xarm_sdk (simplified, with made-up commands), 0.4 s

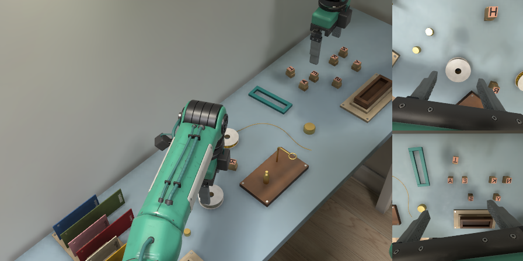R 489 -307 955, 0 0 -100, 0 -100 0, 110. L 533 141 864, 0 0 -100, 36 -93 0, 76. Camera 131 640 1785, 42 -50 -76, -81 -58 -7
right.set_servo_cartesian([489.4, -306.9, 955.4, -179.9, 0.1, 0.0])
right.set_gripper_position(850)
left.set_servo_cartesian([532.9, 140.6, 864.1, 180.0, 0.3, 21.1])
left.set_gripper_position(587)

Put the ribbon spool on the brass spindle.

right.set_servo_cartesian([489.4, -306.9, 955.6, -180.0, 0.1, 0.0])
left.set_servo_cartesian([533.9, 140.1, 856.3, 180.0, 0.3, 23.1])
